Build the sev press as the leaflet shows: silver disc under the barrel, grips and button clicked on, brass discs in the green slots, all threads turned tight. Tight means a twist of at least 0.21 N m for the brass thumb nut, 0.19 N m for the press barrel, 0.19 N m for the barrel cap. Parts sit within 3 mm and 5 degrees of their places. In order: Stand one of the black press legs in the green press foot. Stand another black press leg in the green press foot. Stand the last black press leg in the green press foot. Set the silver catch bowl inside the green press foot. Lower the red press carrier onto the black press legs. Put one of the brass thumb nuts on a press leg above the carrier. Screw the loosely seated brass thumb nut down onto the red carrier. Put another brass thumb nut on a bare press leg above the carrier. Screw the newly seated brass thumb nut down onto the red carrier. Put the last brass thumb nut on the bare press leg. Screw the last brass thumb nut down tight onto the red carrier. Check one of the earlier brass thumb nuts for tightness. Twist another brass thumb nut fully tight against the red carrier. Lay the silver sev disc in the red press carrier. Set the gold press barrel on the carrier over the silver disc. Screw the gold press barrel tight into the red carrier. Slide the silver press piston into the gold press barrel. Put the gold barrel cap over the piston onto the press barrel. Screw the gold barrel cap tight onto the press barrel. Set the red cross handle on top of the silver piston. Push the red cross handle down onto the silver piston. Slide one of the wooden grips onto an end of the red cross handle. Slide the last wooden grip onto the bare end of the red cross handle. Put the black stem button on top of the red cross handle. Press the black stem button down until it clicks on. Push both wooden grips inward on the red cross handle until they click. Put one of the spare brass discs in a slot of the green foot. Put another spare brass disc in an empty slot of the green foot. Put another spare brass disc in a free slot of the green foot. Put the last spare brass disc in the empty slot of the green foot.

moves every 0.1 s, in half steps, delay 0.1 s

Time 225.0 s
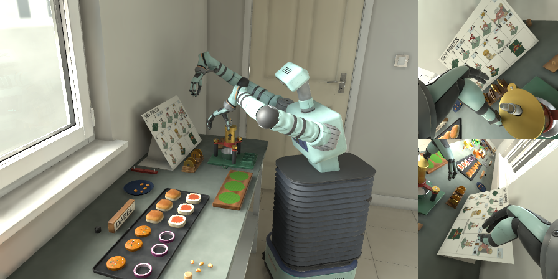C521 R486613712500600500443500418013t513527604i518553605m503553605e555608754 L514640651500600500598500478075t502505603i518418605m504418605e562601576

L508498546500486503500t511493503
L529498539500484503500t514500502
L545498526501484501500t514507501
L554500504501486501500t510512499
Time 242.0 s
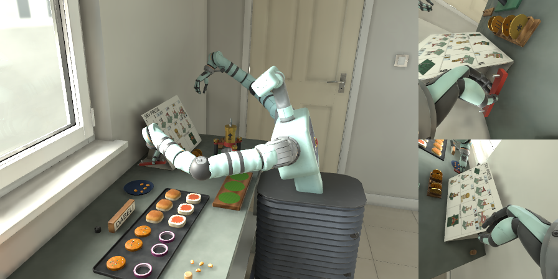C521 R493613725499600500413500450013t513527604i518553605m503553605e574608733 L445665610472596506479500402014t513473604i518446606m504448605e499639533

L566410532500474497500
L565412536501472499500
L572422540501470499500
L579434542501466499500
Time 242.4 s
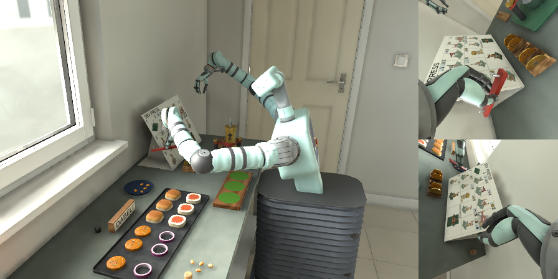C521 R493613725500600500413500450013t513527604i518553605m503553605e574608733 L458649616472596501496500400014t513473604i517446605m504448605e499630532

L582450544501464499500
L585464547501462499500
L586470548501462499500
L586472548501462499500
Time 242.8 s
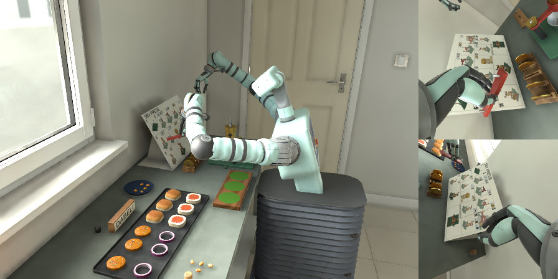C521 R493613725500600500413500450013t513527604i518553605m503553605e573608733 L478638627473596493526500404014t513473604i517446605m504448605e499614539

L585472547500462500500
L585470547500462500500
L585470547501460499500
L583470546501462499500
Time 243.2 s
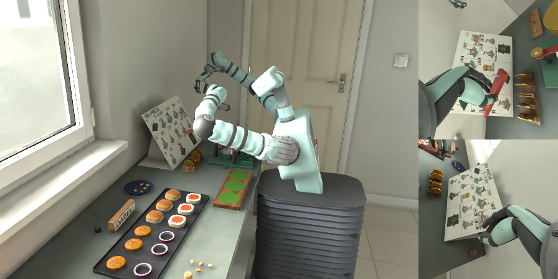C521 R493613725500600500413500450013t513527604i518553605m503553605e573608733 L496632637476596485553500415014t513473604i517446605m504448605e503597554

L578472543501464499500
L570474539501468499500
L552482527501476499500
L532488513501486501500
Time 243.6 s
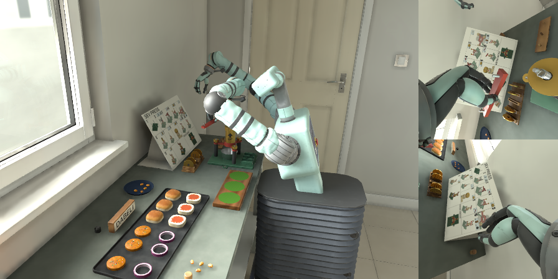C521 R493613725499600500413500450013t513527604i518553605m503553605e573608733 L512627647481596479573500432014t513473604i517446605m504448605e514582569

L514492502501494501500t503481493
hold
hold
L501496499
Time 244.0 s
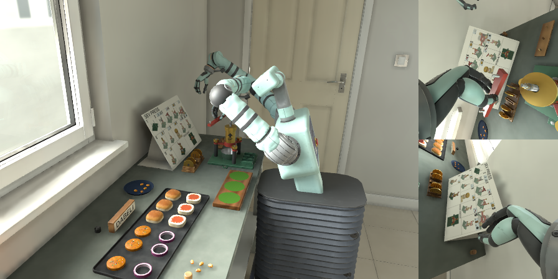C521 R493613725500600500413500450013t513527604i518553605m503553605e573608733 L515626648481596479576500435014t513473604i517446605m504448605e516581571

R504494498 L503494500
R506480497e490498496 L506482497e520470497
R507464496501500501500e487488490 L507466496e542434490
R507460493e488478489 L505460494e544428492
